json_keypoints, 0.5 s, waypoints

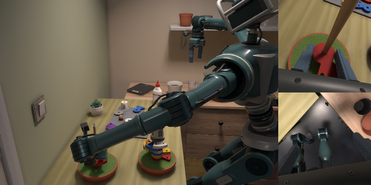R 361 -208 298, 0 0 -100, 0 -100 0, 110. L 392 585 87, 44 -64 -63, -83 -56 -1, 43. Base. Camera -192 1098 649, 55 -74 -38, -81 -59 -1
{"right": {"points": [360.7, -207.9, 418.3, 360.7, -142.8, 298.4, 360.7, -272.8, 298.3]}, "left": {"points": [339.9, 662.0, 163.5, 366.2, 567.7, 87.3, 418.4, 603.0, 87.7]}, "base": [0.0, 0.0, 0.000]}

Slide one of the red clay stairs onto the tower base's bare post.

{"right": {"points": [360.8, -207.9, 418.3, 360.8, -142.9, 298.3, 360.8, -272.9, 298.2]}, "left": {"points": [339.7, 662.5, 132.6, 369.6, 570.9, 56.1, 414.3, 601.2, 56.4]}, "base": [-0.1, 0.0, 0.000]}
